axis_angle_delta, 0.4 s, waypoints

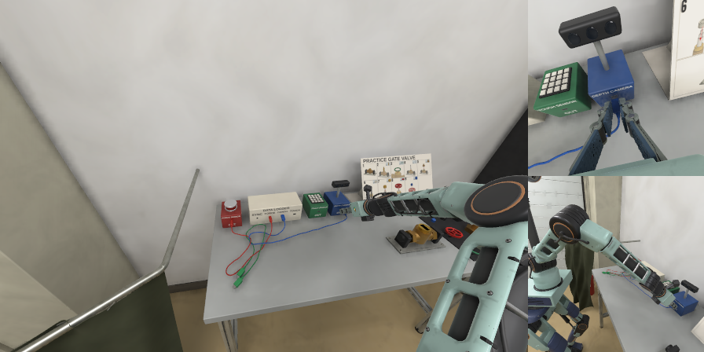R 735 -82 63, 64 26 -72, 38 -93 0, 16. Base. Camera 6 156 657, 83 20 -52, 23 -97 0

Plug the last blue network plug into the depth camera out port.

position: 0.4 0.1 0.0; rotation: -0.31 -0.91 -0.27 0.3; gripper: 0.0
base: 0.0 0.0 0.0
